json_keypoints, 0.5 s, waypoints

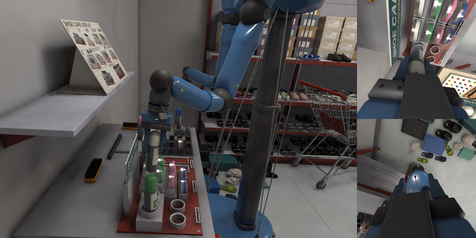R 295 -484 927, 1 0 -100, -79 -62 -1, 59. L 441 526 1050, 9 7 -99, -100 -2 -9, 39. Base. Camera 381 1239 1421, -2 -94 -35, -100 0 5
{"right": {"points": [293.4, -484.3, 1046.6, 325.9, -459.3, 927.0, 263.3, -508.3, 926.2]}, "left": {"points": [430.5, 517.4, 1169.5, 412.1, 525.2, 1047.6, 470.4, 526.6, 1052.9]}, "base": [0.0, 0.0, 0.000]}

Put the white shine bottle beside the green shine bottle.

{"right": {"points": [293.3, -484.4, 1046.5, 325.8, -459.5, 926.9, 263.2, -508.4, 926.1]}, "left": {"points": [439.8, 557.7, 1100.6, 413.5, 557.8, 980.5, 466.6, 558.7, 980.6]}, "base": [0.0, 0.1, 0.000]}
